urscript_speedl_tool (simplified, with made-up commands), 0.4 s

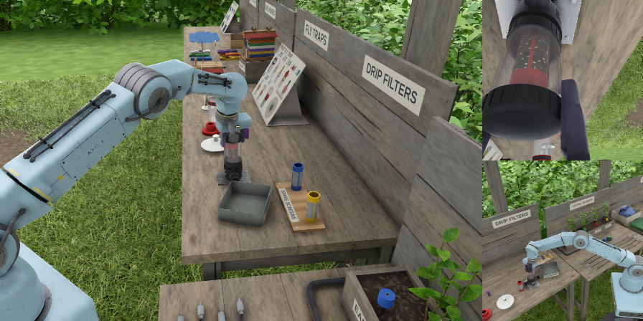R -48 529 1055, -9 98 18, -89 0 -46, 56. Camera 669, 0 49 87, 100 -1 0

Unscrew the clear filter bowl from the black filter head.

speedl(in_tool([0.041, -0.010, -0.012, -0.33, 0.01, -1.53]), a=5)
rq_move(90)
